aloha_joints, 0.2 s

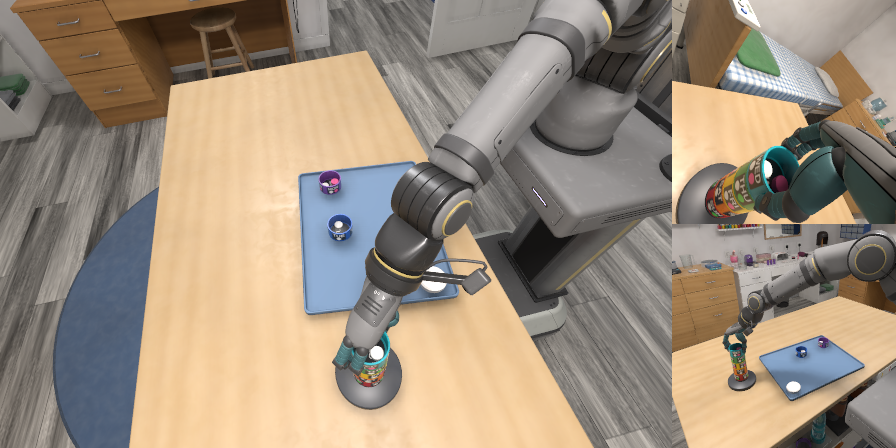R joints -29 43 0 80 10 20 -13, 552 313 151, 1 1 -100, 83 56 1, 43, tips 13 11 104, 21 67 105, 4 66 104. Torso joints 552. Base. Camera 597 437 606, -8 -58 -81, -97 23 -6
[-0.505, 0.747, -0.001, 1.394, 0.182, 0.356, -0.233, 0.53, 0.013, 0.011, 0.104, 0.021, 0.067, 0.105, 0.004, 0.066, 0.104, 0.552, 0.000, 0.000, 0.000]

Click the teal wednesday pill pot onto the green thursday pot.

[-0.506, 0.748, -0.004, 1.392, 0.182, 0.370, -0.231, 0.35, 0.016, 0.048, 0.093, 0.019, 0.050, 0.102, 0.005, 0.049, 0.100, 0.551, 0.000, 0.000, 0.000]
